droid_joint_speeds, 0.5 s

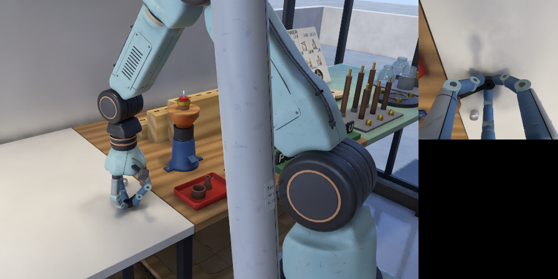R joints -14 24 112 -5 34 -39, 415 109 22, 0 0 -100, 54 84 0, 16, tips 0 -16 146, 14 9 146, -14 8 146. Torso joints 190. Base. Camera -306 468 552, 69 -59 -42, -64 -77 3

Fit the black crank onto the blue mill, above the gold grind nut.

[0.23, -0.25, -0.17, 0.10, 0.41, 1.31, 0.99, 0.000, 0.000, 0.000, 0.000, 0.000, 0.000, 0.000, 0.000, 0.000, 0.000, 0.000, 0.000, 0.000]
